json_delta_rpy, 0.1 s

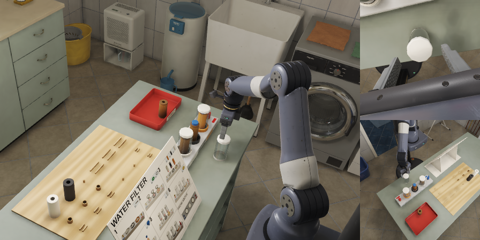R 415 -349 152, 2 -1 -100, 10 -100 1, 76. Base. Camera 155 884 1198, 27 -72 -64, -90 -43 10

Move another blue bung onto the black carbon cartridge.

{"arm": {"position": {"x": 10.2, "y": 0.0, "z": 4.6}, "rotation": {"roll": -0.7, "pitch": -1.6, "yaw": -3.5}, "grip": 0.44}}
